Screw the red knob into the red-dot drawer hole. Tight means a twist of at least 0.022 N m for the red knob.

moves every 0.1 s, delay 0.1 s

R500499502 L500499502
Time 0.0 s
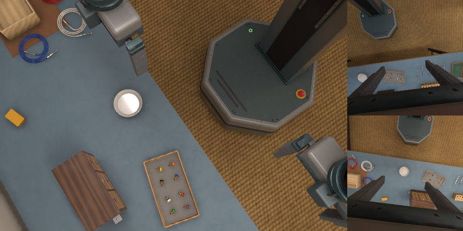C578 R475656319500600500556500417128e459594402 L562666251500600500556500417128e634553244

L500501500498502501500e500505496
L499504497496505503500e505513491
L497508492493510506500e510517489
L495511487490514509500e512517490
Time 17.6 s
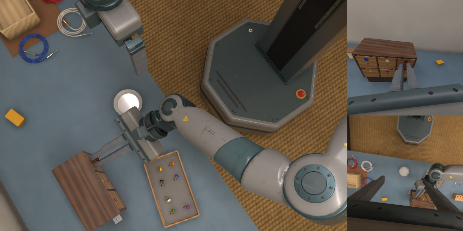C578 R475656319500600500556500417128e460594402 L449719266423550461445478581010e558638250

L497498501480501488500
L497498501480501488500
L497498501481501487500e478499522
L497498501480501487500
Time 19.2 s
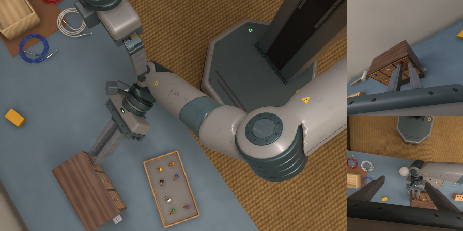C578 R475656319500600500556500417128e459594402 L449719268438545435449540576020e542638267

L501501498497505516500e513526492
L502501499497506520500e518536491
L502500499497506522500
L503500500497506523500
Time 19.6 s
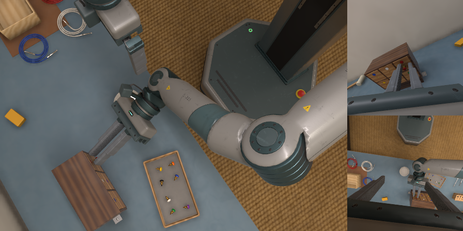C578 R475656319500600500556500417128e459594402 L449719267426526438446530578020e547647264

L502500501496506523500e516538501
L502500502496507522500e517542503
L502500501498506522500
L502500500508504523500
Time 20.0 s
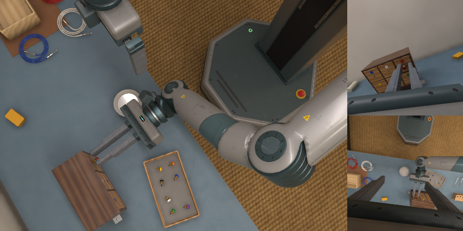C578 R475656319500600500556500417128e459594402 L449720267418504443445518581020e553659264

L502500501521502524500
L501499501535500528500
L501499501546500533500e519525499
L502499500552500536500
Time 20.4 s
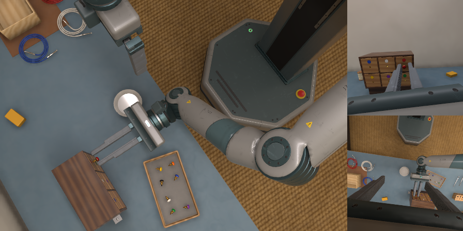C578 R475656319500600500556500417128e459594402 L449720267417500444448464577020e559668264

L501499500554500538500
L502498500555500538500e521526502
L501498500555500539500
L501498501555500539500e518524506
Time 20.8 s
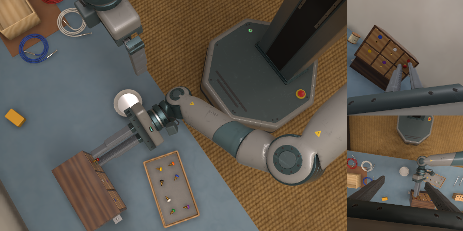C578 R475656319500600500556500417128e459594402 L449720267417501444472413540020e567677264

L501499500555500539500
L501499500555500538500e517523508
L501499501555500538500
L501499501555500539500e515521511
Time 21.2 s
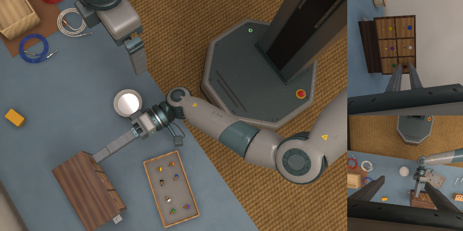C578 R475656319500600500556500417128e459594402 L449720267417501444515404475020e573685266

L502499501555500539500
L502499501555500539500e514520513
L501499501555500538500
L501498501555500538500e512519515
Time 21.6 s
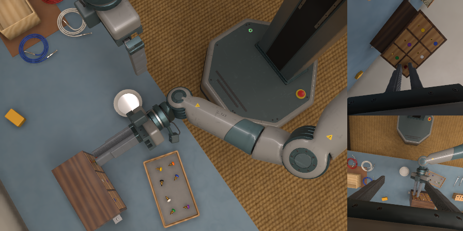C578 R475656319500600500556500417128e459594402 L449720267417501444551463422020e579693270

L501498501555500538500
L501499500555500539500e511518516
L501499500555500539500
L501499500555500539500e509516518
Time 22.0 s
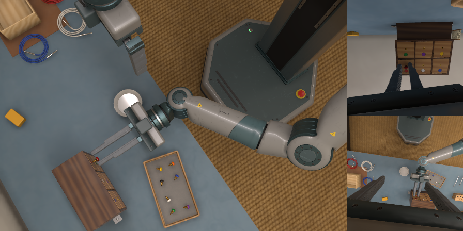C578 R475656319500600500556500417128e459594402 L449720267417500445553532421020e583700276

L502499501554500538500
L502499501547500533500
L502499500537500526500e504510513
L501498500523500516500
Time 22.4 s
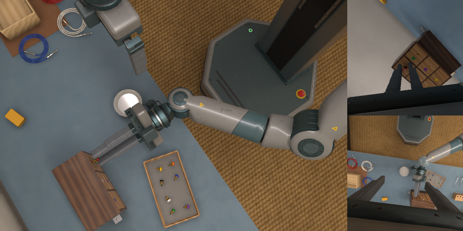C578 R475656319500600500556500417128e459594402 L449720267417500445526588460020e587705282

hold
hold
L501499501
hold
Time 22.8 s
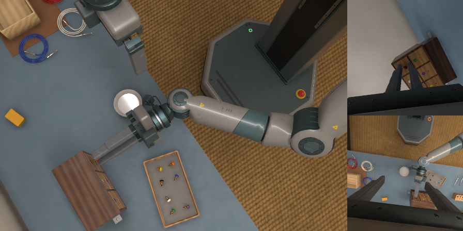C578 R475656319500600500556500417128e460594402 L449720267417500445523591466020e587705282

hold
hold
hold
L501499499
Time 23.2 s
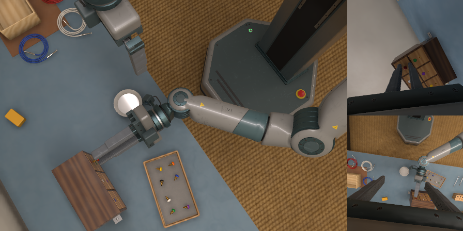C578 R475656319500600500556500417128e460594402 L449720267417500445523591466020e587705282

hold
hold
L502498500494500496480
L502498500486500491500
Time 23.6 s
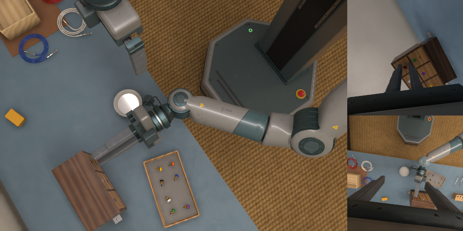C578 R475656319500600500556500417128e460594402 L449720267417500445524590464020e587705282

L502498500473500482500
L502498499461500474500e492487485
L502498500451500467500
L502498500446500463500e487480480
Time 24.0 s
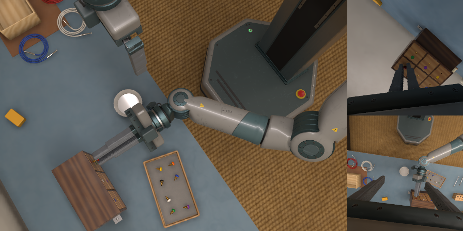C578 R475656319500600500556500417128e459594402 L450720267417500445544560433010e585702278

L501498500444500461500
L501498500443500461500e485479482
L501498500442501461500
L501498500442501461500e483478484
